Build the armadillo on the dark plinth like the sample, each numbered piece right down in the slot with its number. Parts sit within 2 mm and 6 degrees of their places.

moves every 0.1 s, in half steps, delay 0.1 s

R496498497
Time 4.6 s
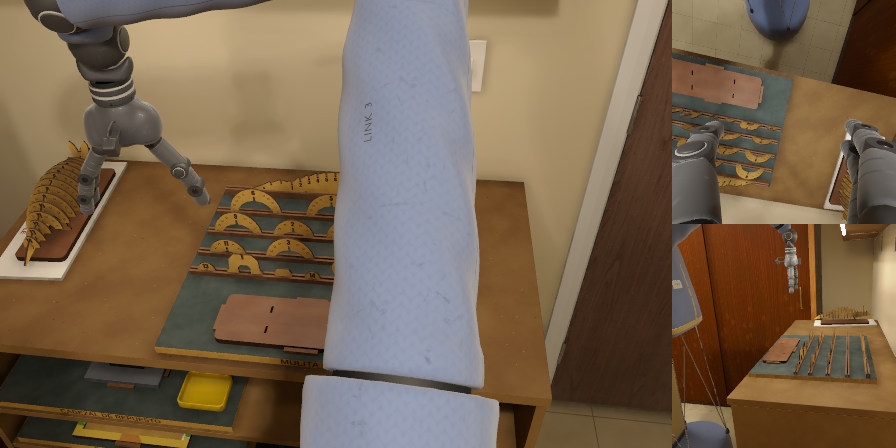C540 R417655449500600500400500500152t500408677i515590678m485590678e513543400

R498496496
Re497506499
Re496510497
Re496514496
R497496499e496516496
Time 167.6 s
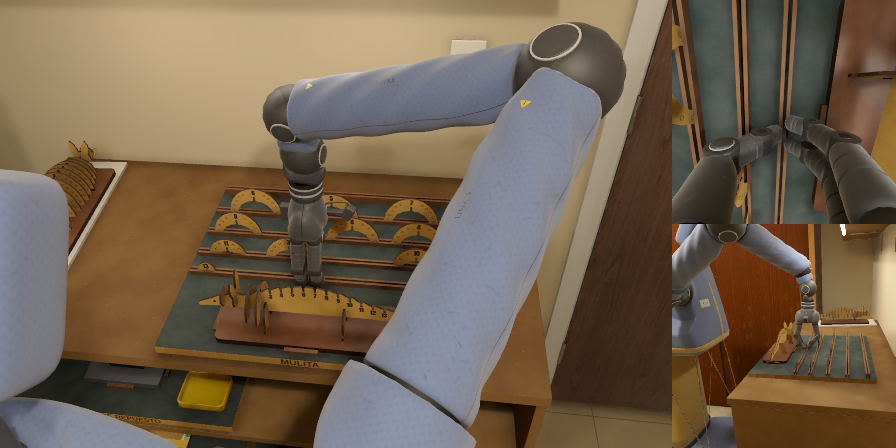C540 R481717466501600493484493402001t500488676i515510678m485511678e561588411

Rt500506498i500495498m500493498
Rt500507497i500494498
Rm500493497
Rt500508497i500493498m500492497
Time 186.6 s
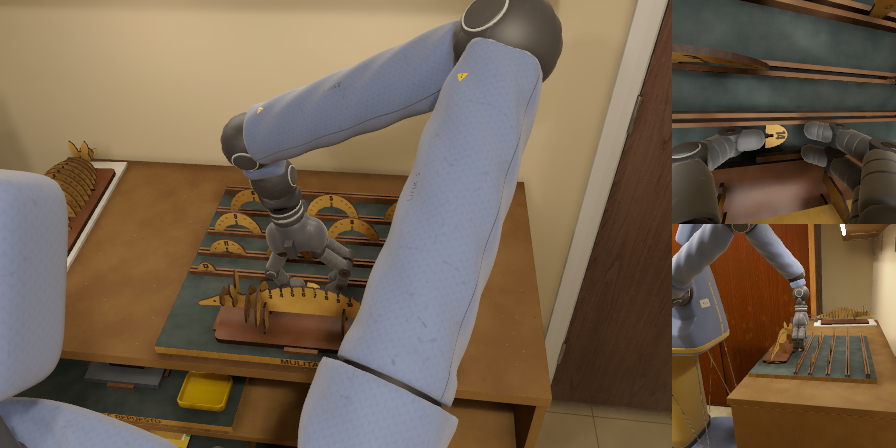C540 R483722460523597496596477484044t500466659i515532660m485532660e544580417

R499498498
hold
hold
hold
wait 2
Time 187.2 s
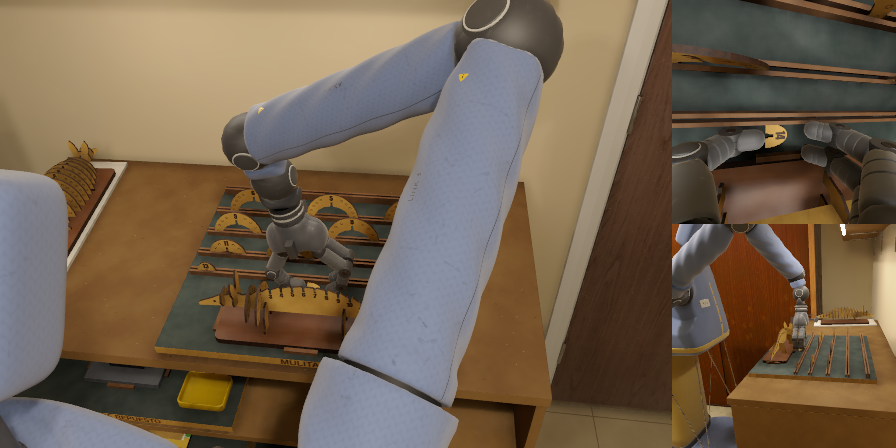C540 R483722460523597496596477484044t500466659i515532660m485532660e544580416

R499498498
R504498498502502499500t500500499
R515498495502504499500
R525498492500506500500
R533496490500508500500
R538496487500508500500t500500501
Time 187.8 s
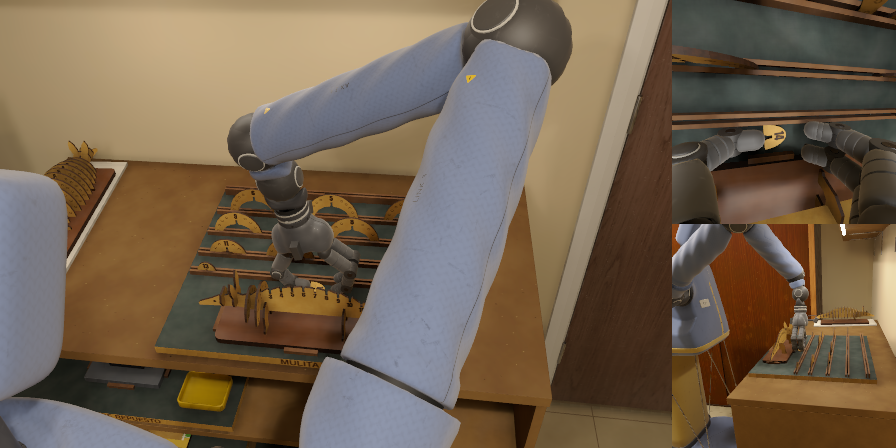C540 R486722459523597496596477482044t500466658i515532660m485532660e547580415

R540498487500506500500
R540498487
R539498489
R540498491e529500481
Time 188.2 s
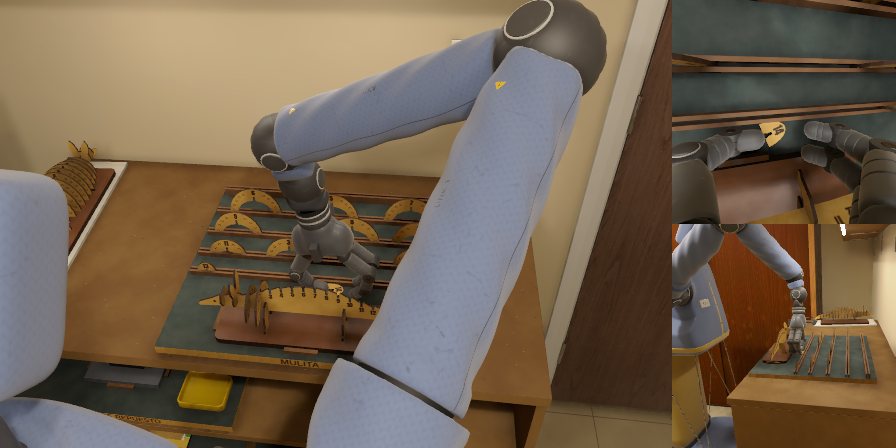C540 R495722456522597495595477478044t500466659i515532660m485532660e555581411

R536498491
R530498492
R517498494
R507498496
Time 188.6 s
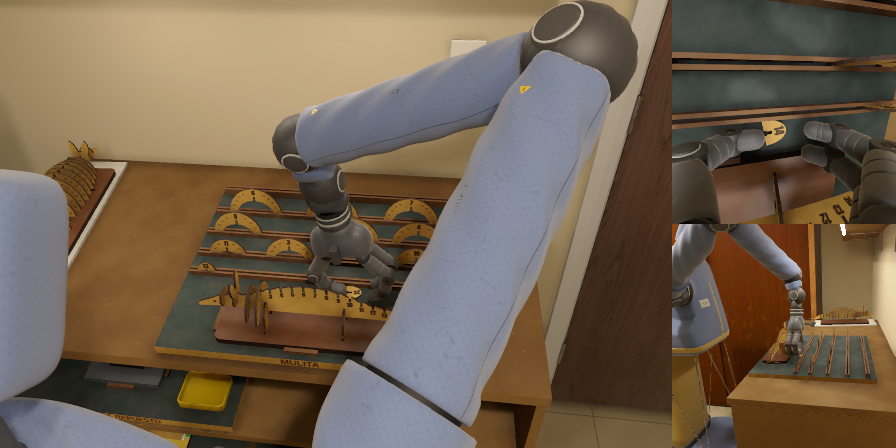C540 R503722455522597495595478478044t500466659i515532660m485532660e561580406

hold
hold
hold
R501498497
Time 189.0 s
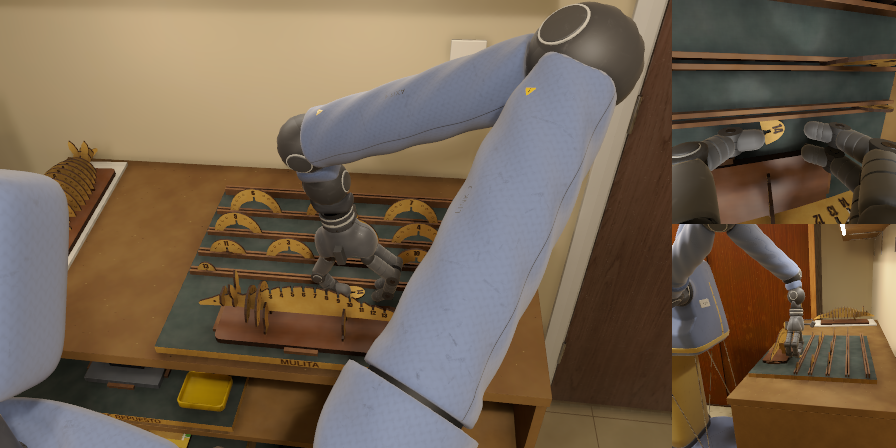C540 R504722454522597495595477478044t500466659i515532660m485532660e562580406

R507498496t500500499
R520498495
R532498493500498500500
R540498491
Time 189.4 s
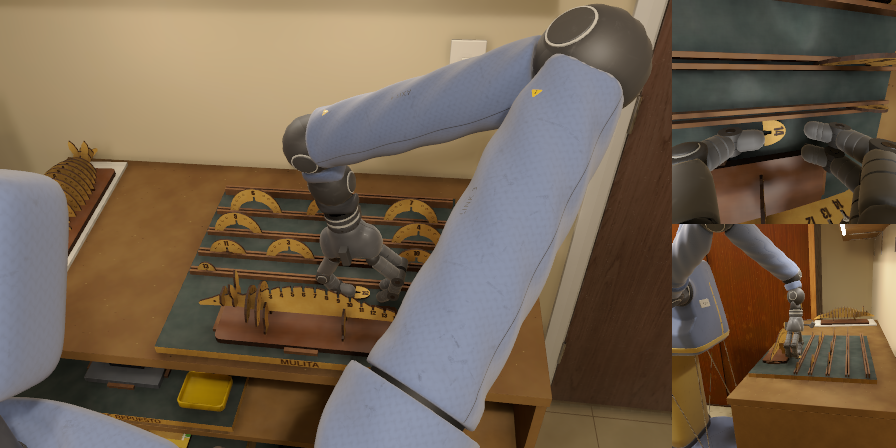C540 R508722454522597495595477478044t500466658i515532660m485532660e564581405

R545496491499498498500t500500501e529500477
R546496493e529500477
R544496494502498499500e530504476
R541498493502496499500e530506476
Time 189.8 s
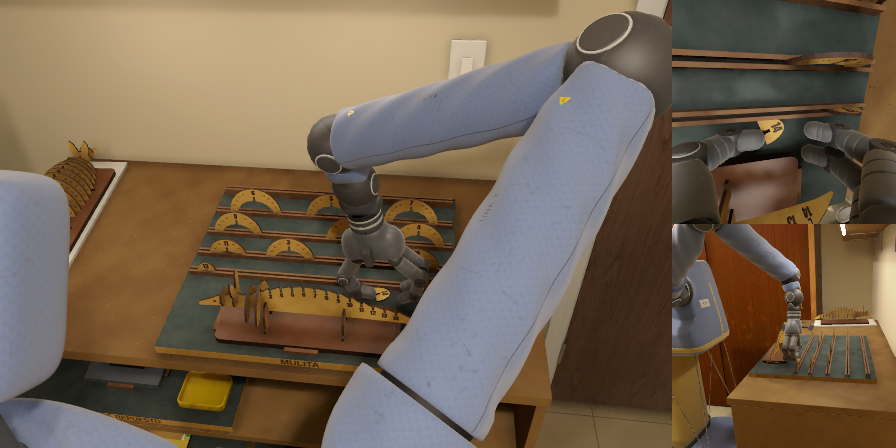C540 R518722452522597495595477479044t500466659i515532660m485532660e570581399

R537498493e526506480
R524498495
R513498498
R500498500
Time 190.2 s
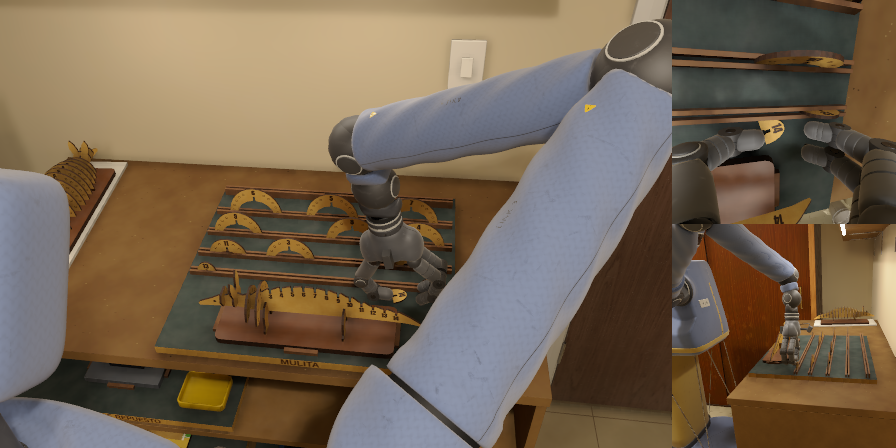C540 R525722451522597496596478481044t500466659i515532660m485532660e576581394

R495498503
R495498507
R498496510
R501496511t500499500
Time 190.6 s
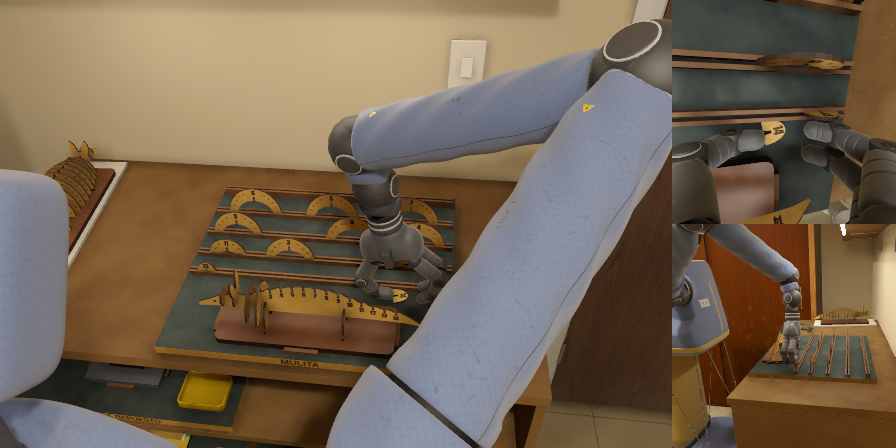C540 R524722452522597496596477481043t500467659i515532660m485532660e576581395

R505498511
R509498509
R511498508t500501500
R515498508
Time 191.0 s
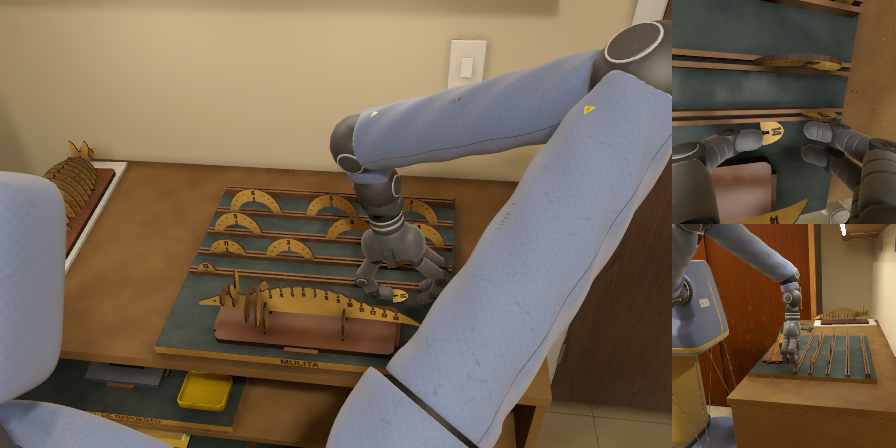C540 R525722452522597496596477482046t500464659i515532660m485532660e576581394

R517498507
R519500506t500505500
R515498508t500505500
R511498508t500505500
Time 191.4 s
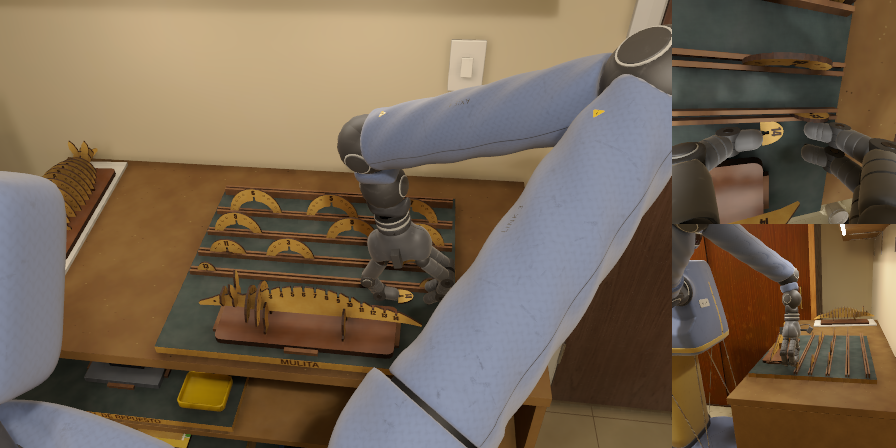C540 R528722451522597496596478483046t500464659i515532660m485532660e578582393

R506498508
hold
hold
hold
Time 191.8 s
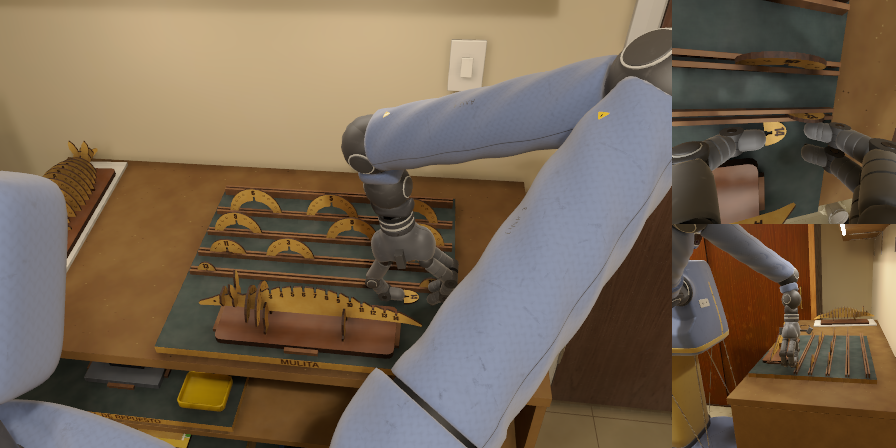C540 R529722451522597496596478482042t500467659i515532660m485532660e579582392

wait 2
Rt500500499
hold
R500496504
R497496499501506497500
R494496496503512501500
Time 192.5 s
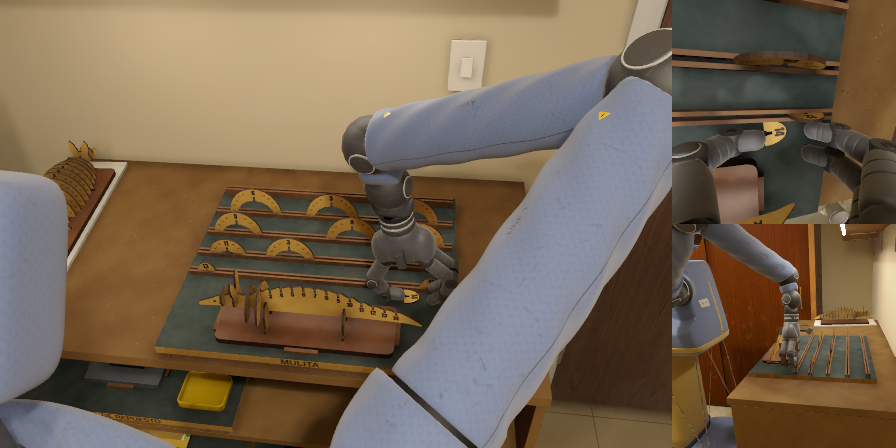C540 R530722451522597496596477482043t500467658i515532660m485532660e579582392

R490496494503518505500t500499501
R492498493504524512500
R495500494507526519500
R498502496508524521500e564546454
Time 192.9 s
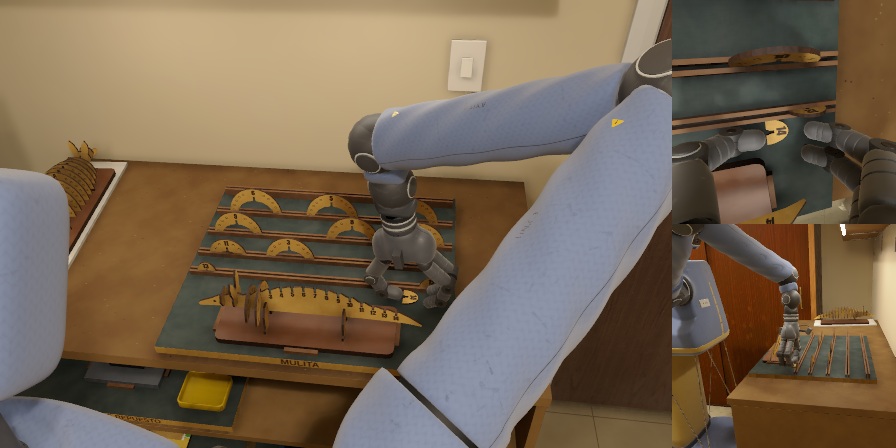C540 R528722450516599496593484468043t500467659i515532660m485532660e582584390

R501504497507522519500e565560456
R500504500505514511500
R504500500
R507500501500502500500
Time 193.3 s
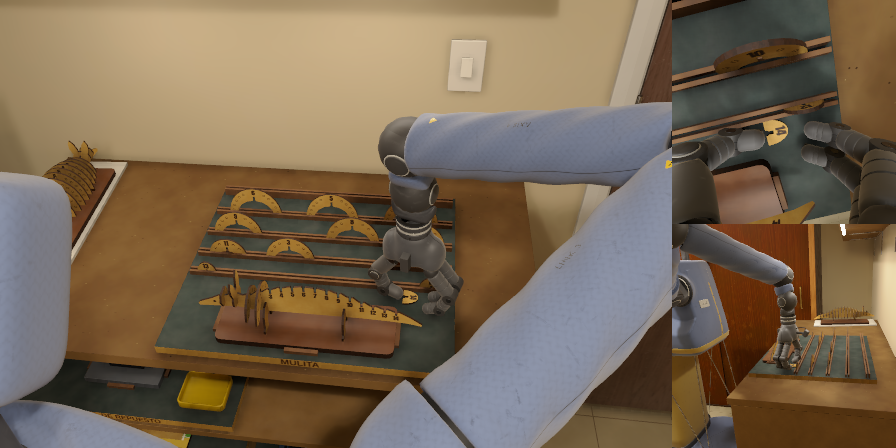C540 R528723450505600499590496456044t500466659i515532660m485532660e594593381

R511500499
R515500499
R517500498
R518500496
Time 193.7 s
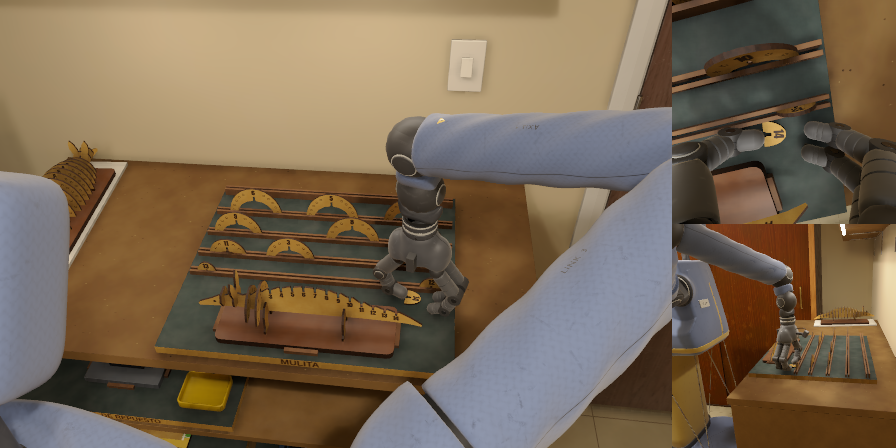C540 R531723450504600499590496456044t500466659i515532660m485532660e596593379

R518500491
R520500490
R519498488
R517496489
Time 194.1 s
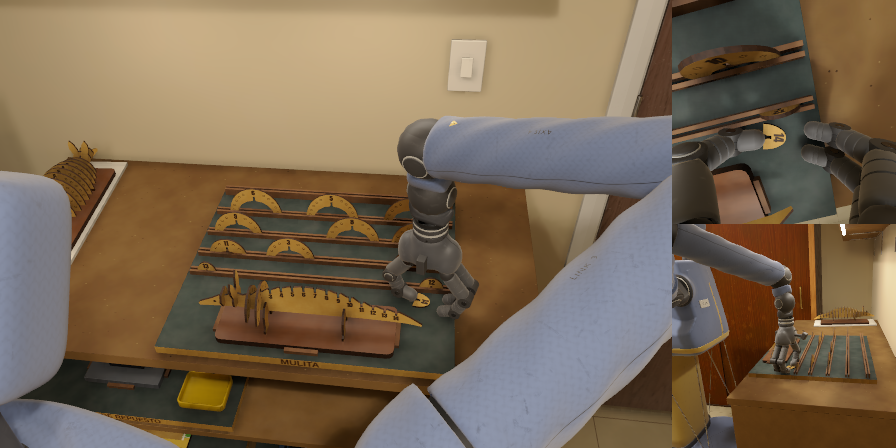C540 R535723448504600499590496456044t500466659i515532660m485532660e599594375

R515496490
R512496492
R507498492
hold
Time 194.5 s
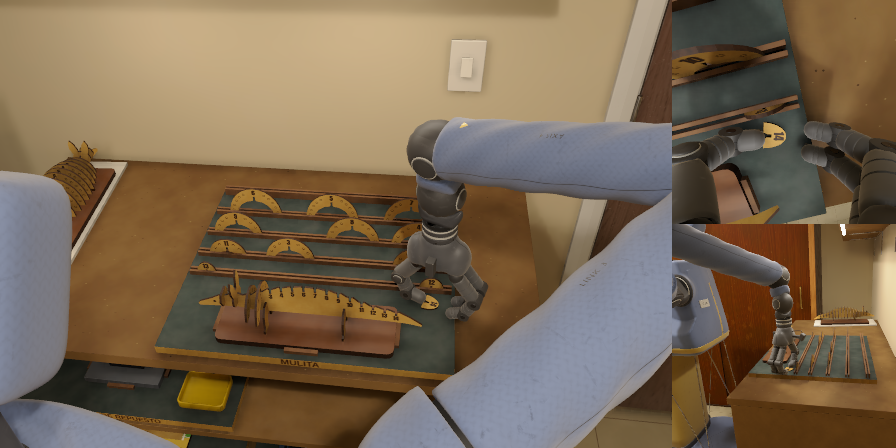C540 R539723447504600499590496456044t500466659i515532660m485532660e601595372

R499498498
hold
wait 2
R497498499500502500500
R497498499500504500500
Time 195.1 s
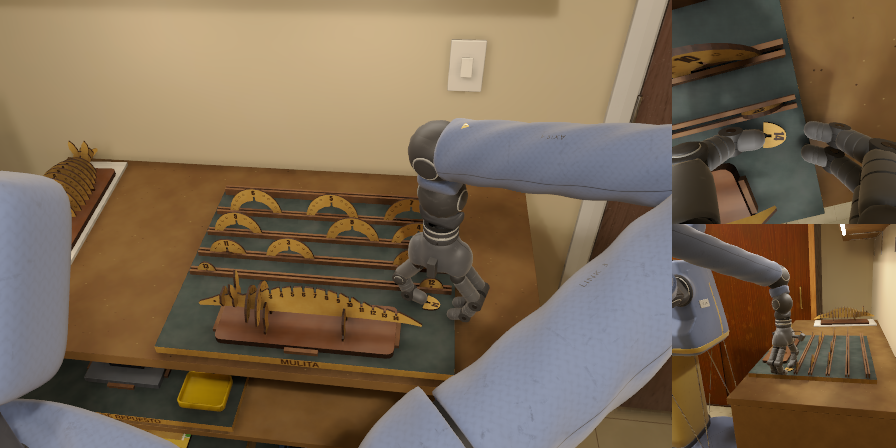C540 R539723446505600499590495456044t500466659i515532660m485532660e601595372

R499498498
R503496496t500499500
R507496492
R511498490500498500500
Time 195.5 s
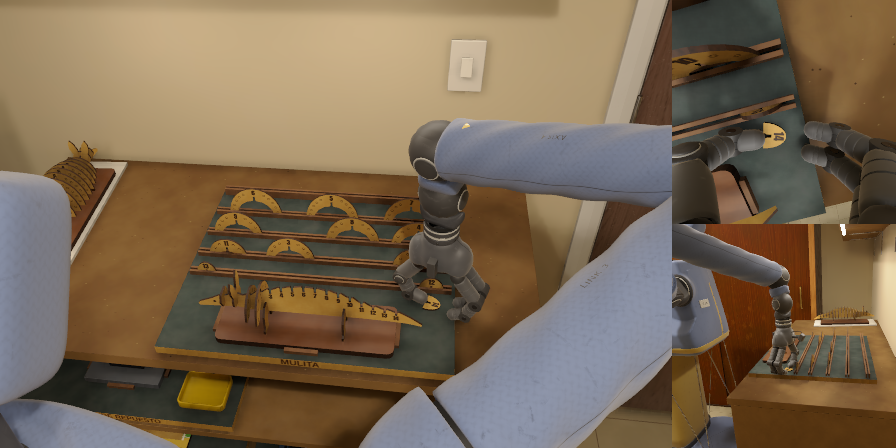C540 R539723446504600499589496454044t500466659i515532660m485532660e602596372

R516498492500488500500
R520496495500478500500
R521496496500472500500t500501500
R521498498499470498500
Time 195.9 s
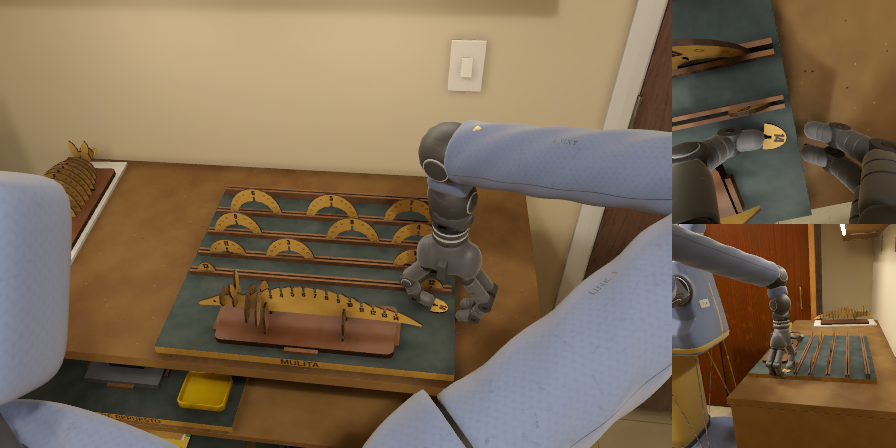C540 R543723445504600499592496462044t500465659i515532660m485532660e604597368

R520498499499472498500
R516496501500476500500e505496488
R511496499500486500500e504498491
hold
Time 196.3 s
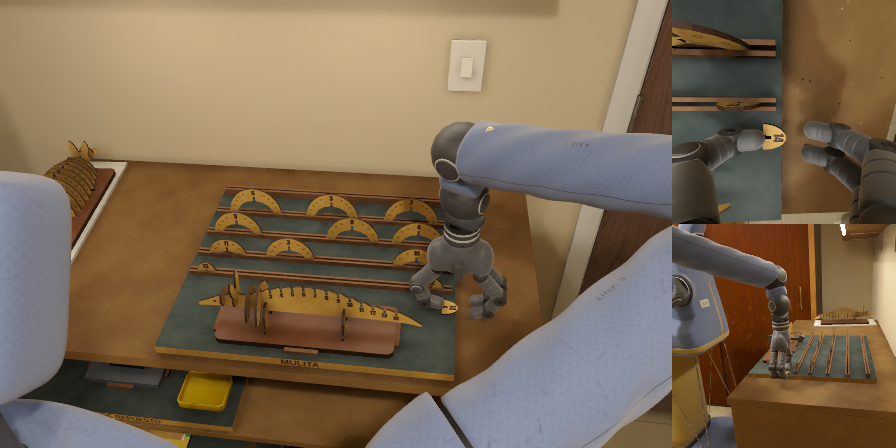C540 R548723445504600499598496482044t500466659i515532660m485532660e605596365

R499498498
hold
hold
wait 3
R495494498
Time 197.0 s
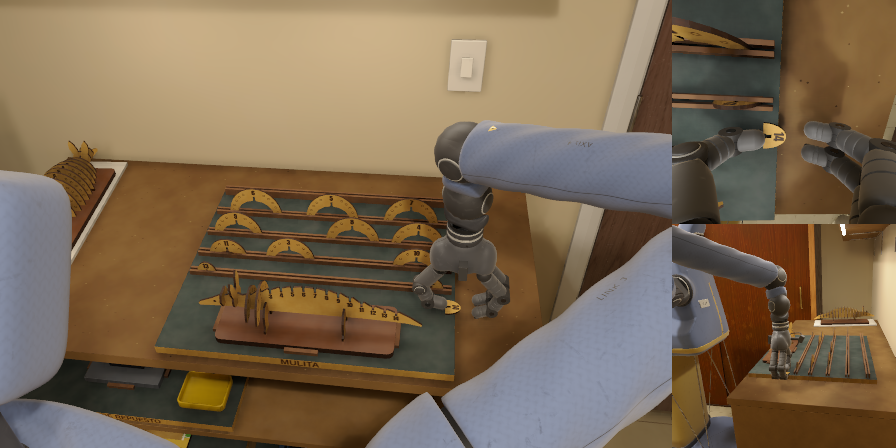C540 R548723445504600499599496484044t500466659i515532660m485532660e605596365

R495482498
R495466498
R495454498
R497446499
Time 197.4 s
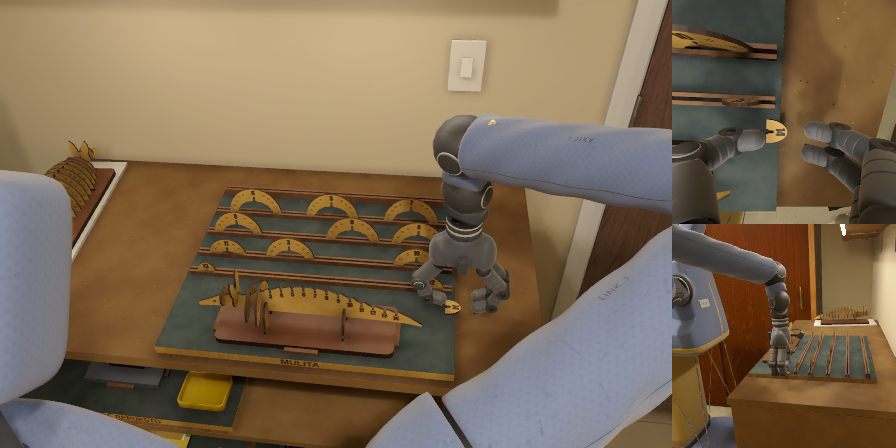C540 R548719445504600500599496484044t500466659i515532660m485532660e605595364

R497444499
R497448499e496478488
R496462497
R497476499
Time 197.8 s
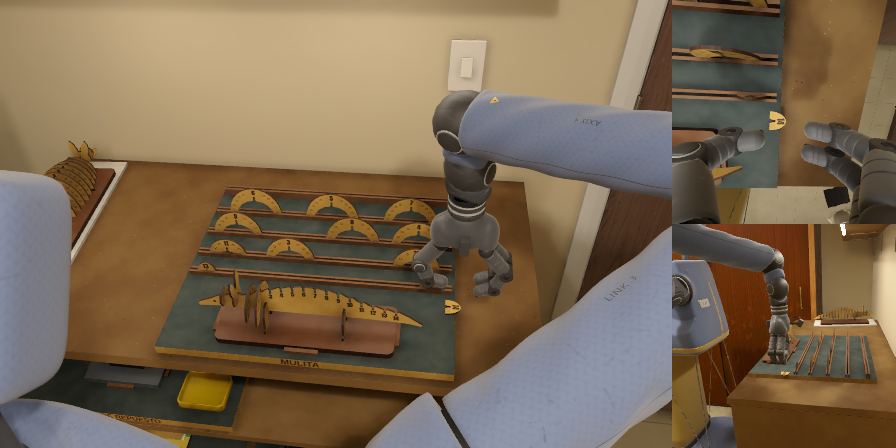C540 R548708445504600500599496484044t500466659i515532660m485532660e605590361

hold
hold
hold
Rt500498502i500502502m500503502
Rt500487512i500515512m500515512
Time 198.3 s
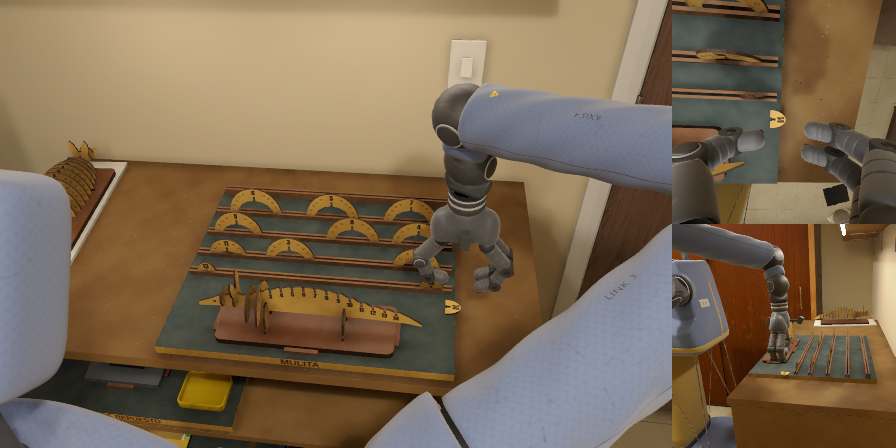C540 R548707445504600499599496484044t500466659i515532660m485532660e604589361

Rt500465520i500536519m500536519
Rt500456516i500543515m500543515
Rt500461506i500536506m500536506
Rt500477499
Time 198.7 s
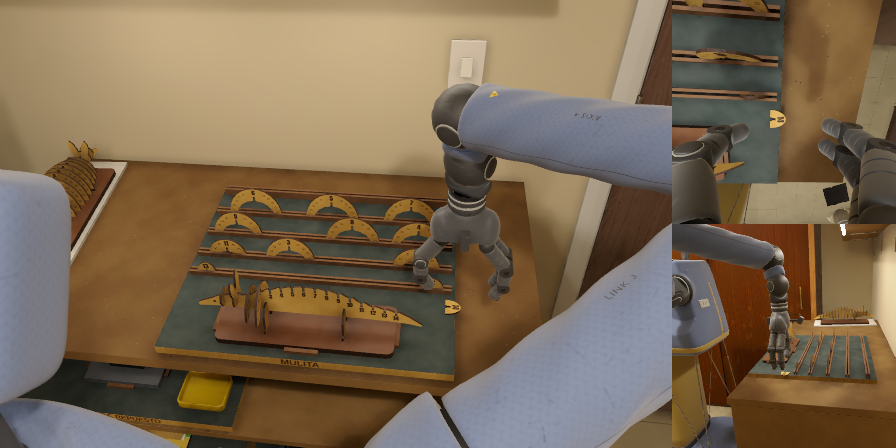C540 R548707445504600499599496484111t500433678i515567679m485567679e604589361

Rt500488497i500512498m500512498
hold
hold
Rt500508500i500492500m500492500
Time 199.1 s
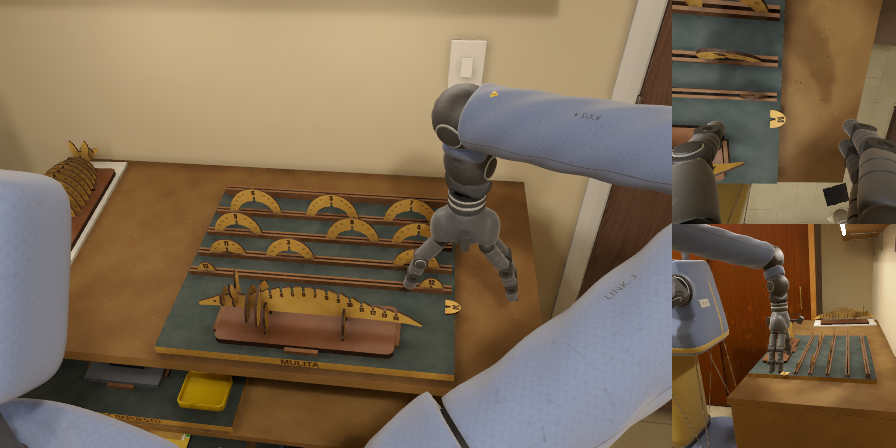C540 R548707445504600499599496484152t500409677i515589678m485589679e604589361

R499496498500502500500t500513500i500488500m500488500
R499496498500510500500t500512500i500489500m500489500
R497496499500518500500t500509499i500490499m500490499
R496496497500528500500t500506500i500489500m500490500
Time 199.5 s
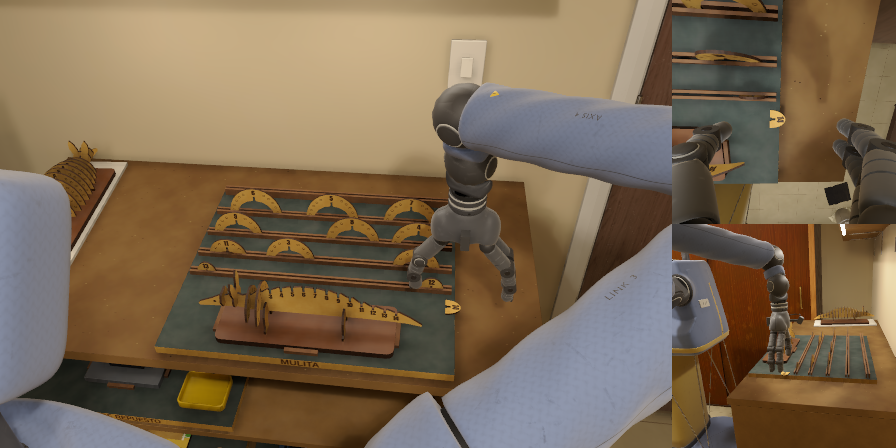C540 R548706445504600499598496481135t500421677i515578678m485578679e605589361

R496496497500540500500t500505500i500489500m500489500
R497496499500554500500t500506500i500488500m500489500e502508504
R497496499500564500500t500507500i500489500m500489500
R497496499500576500500t500508500i500488500m500489500
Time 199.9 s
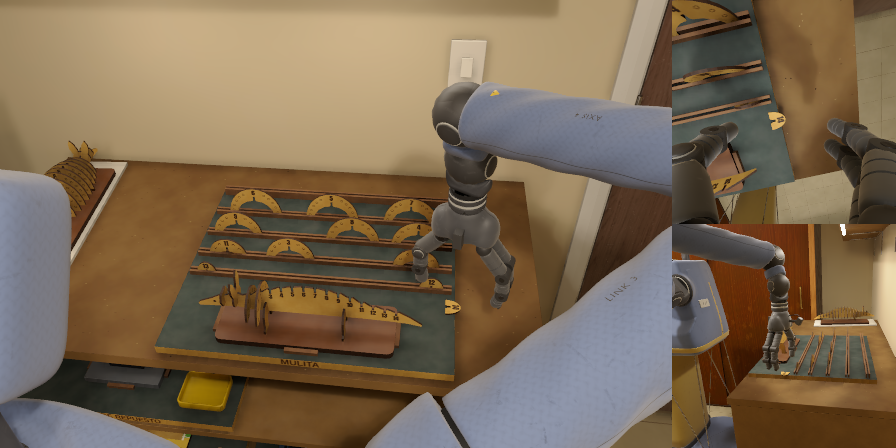C540 R548706445504600498588496453114t500429677i515565678m485565678e605590361

R499498498500582500500t500508500i500488500m500489500e506514499
R499498498500586500500t500508500i500488500m500489500
R496496497500588500500t500509500i500488500m500488500e508514498
R496498497500588500500t500509500i500488500m500488500
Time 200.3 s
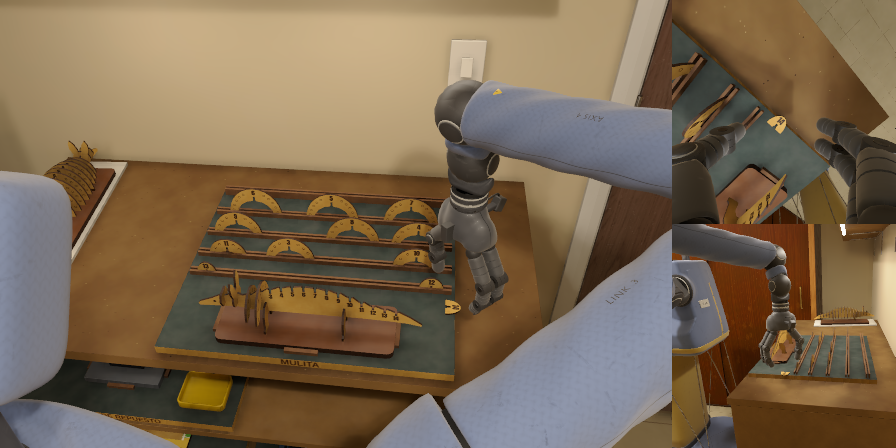C540 R548706445502600496546496411090t500438677i515550678m485552678e606592361

R499498498500588500500t500509500i500488500m500488500e511518495
R499498498501590502500t500509500i500488500m500488500
R499496498501590502500t500512500i500488500m500487500e511518490
R499496498500588500500t500512500i500495500m500494500
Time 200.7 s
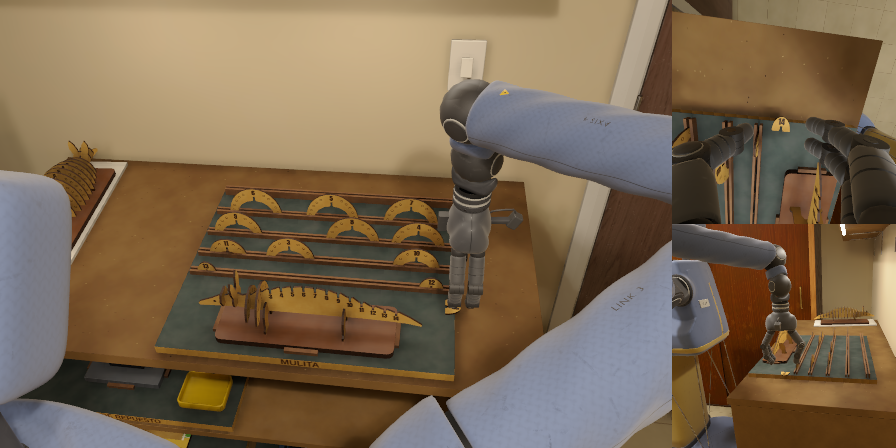C540 R548706445499600496481496402065t500449677i515536678m485537678e608596360

R496496497500588500500t500512500i500495500m500494500
R496498497500588500500t500512500e514518488
R499496498501588502500t500503499i500497499m500497499
R499496498501584502500t500511497i500490497m500489497e509516491
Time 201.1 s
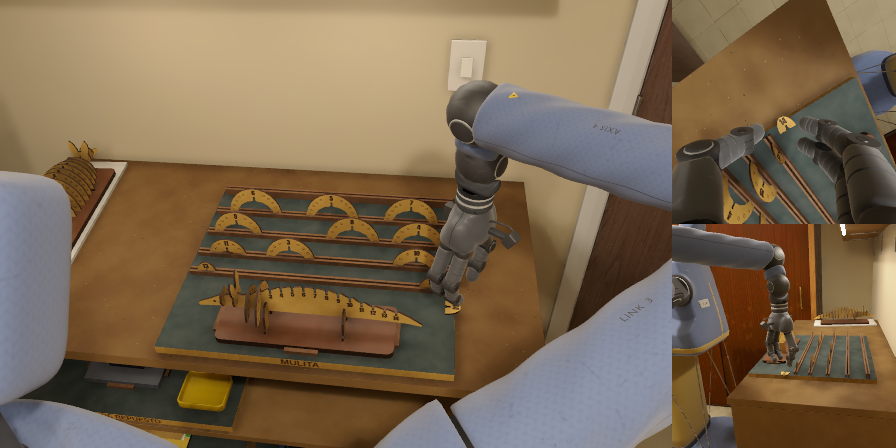C540 R548706445497600498424496435042t500464677i515528678m485529678e610598359

R498500496499578503500t500503500i500499500m500499500
R498502496499568507500t500510498i500494499m500494499
R499508498500560513500t500500501i500504501m500504501e526534467
R501512497502546521500e529544456
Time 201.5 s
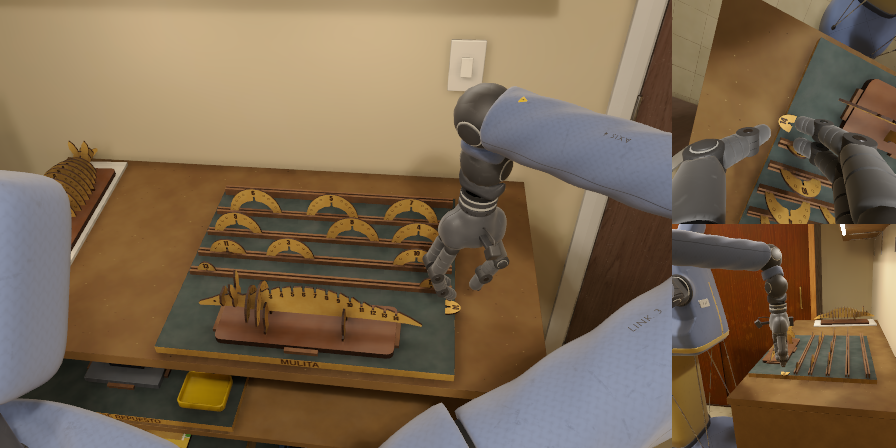C540 R548707445494600500401494488029t500472676i515523677m485524677e612602356

R501516497502536526500e537552444
R503520496502524530500t500499501i500502501e534556443
R502520499504514530500
R502520499505506529500
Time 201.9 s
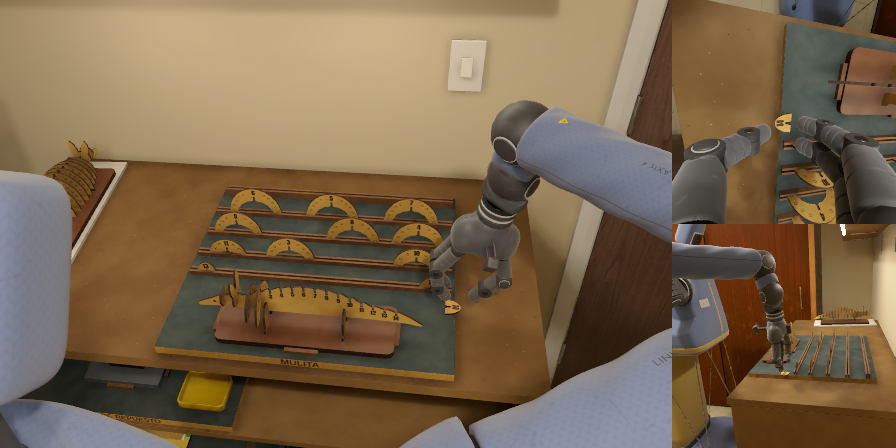C540 R548711444477597504404477516033t500471676i515526678m485526678e619612346

R501520497505504529500
R501516497506502526500
R501514497504502522500
R499508498503502514500
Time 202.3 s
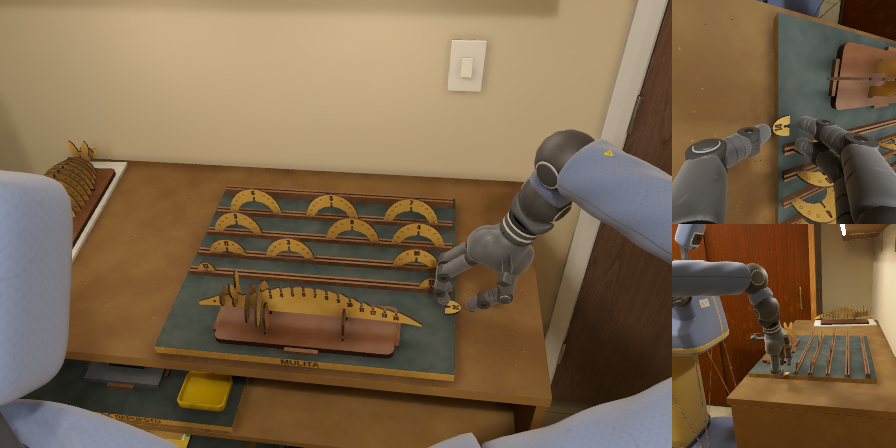C540 R548716445458590508412457518033t500471677i515527678m485526678e624622335

R497502499502500508500
hold
hold
hold
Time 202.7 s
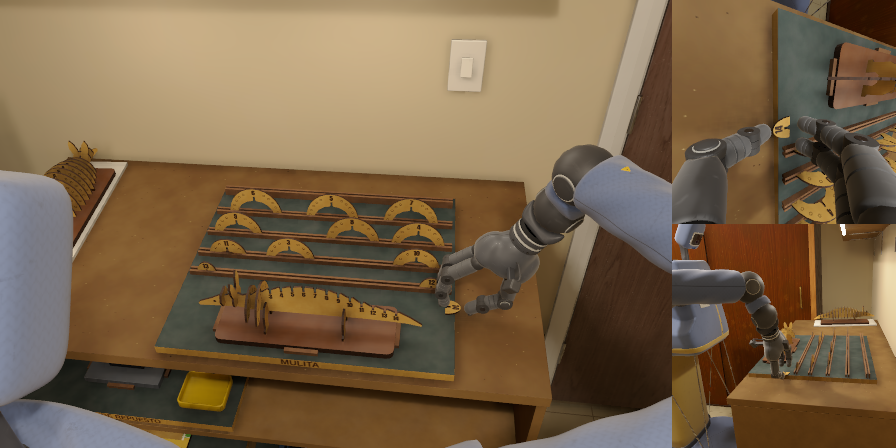C540 R548717445451587510415450518033t500471677i515527678m485526678e625625332

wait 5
R497498499
R496502500500498496500
R496506500498496492500
R494506501496496491500
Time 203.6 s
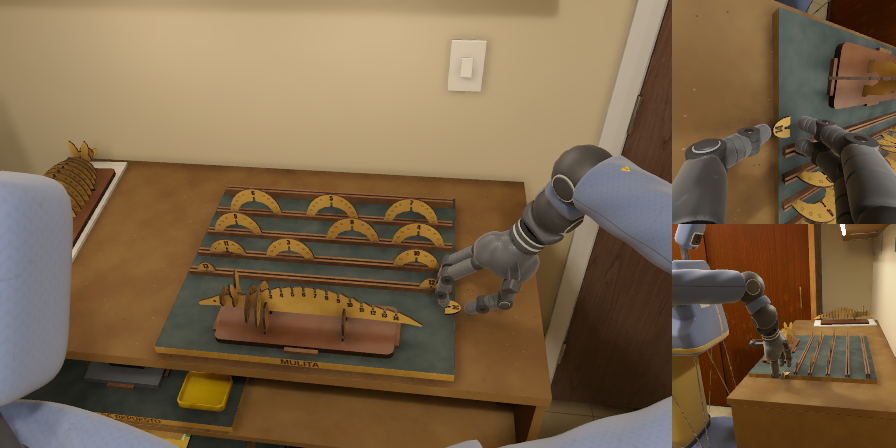C540 R548717445452587510414451518033t500471677i515527678m485526678e625625333

R494508501495498489500
R493508499497498486500
R493506499497500486500
R493504499498500487500
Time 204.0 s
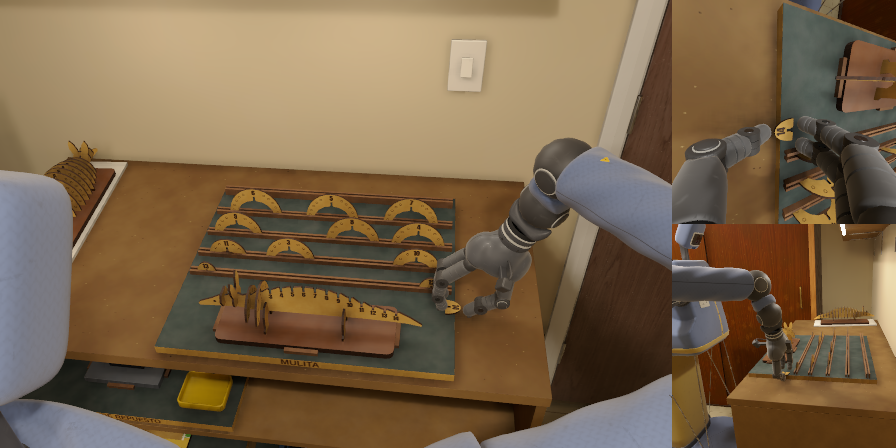C540 R547720445459591506410459517033t500471677i515527678m485526678e623622339

R493504499499500489500
R495502498
R497496499500500500500
R497496499
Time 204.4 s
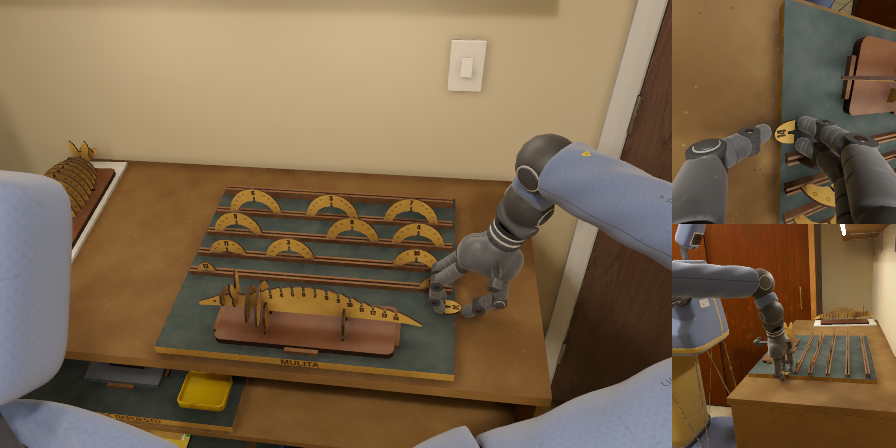C540 R547721445466594505408466518032t500472677i515527678m485526678e621620343

hold
hold
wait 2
R496498497499500503500t500503500i500497500m500498500
R494498496500502504500t500503499i500497499
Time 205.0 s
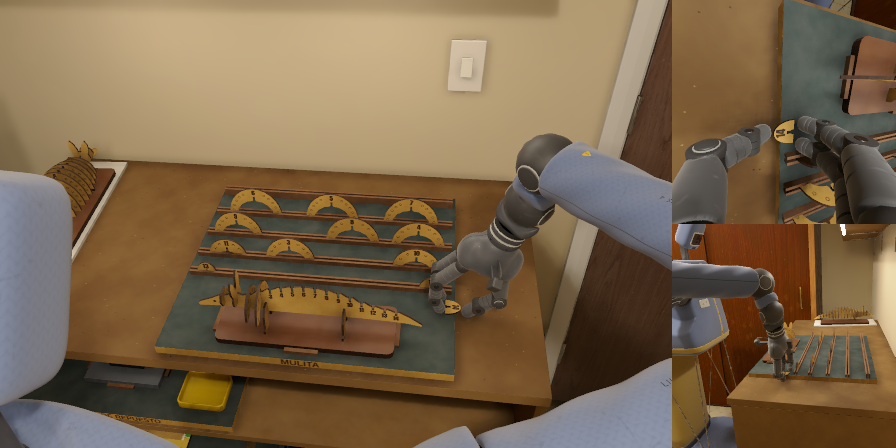C540 R546721445465594505408465518033t500472677i515527678m485526678e621620343

R494498496501504506500t500512496i500490497m500491498
R494496496501504506500t500521492i500484495m500484495
Rt500522491i500483494m500483494
R497496499501500502500t500495503i500503502m500503502
